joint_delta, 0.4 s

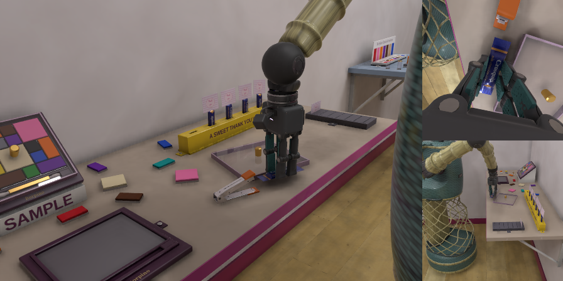R joints 122 11 56 128 -78 -51 11, 470 84 38, 0 0 -100, 100 4 0, 26. Torso joints 565. Base. Camera -159 508 388, 87 -35 -35, -39 -92 -5

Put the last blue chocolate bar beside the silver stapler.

R488494500503478533527498
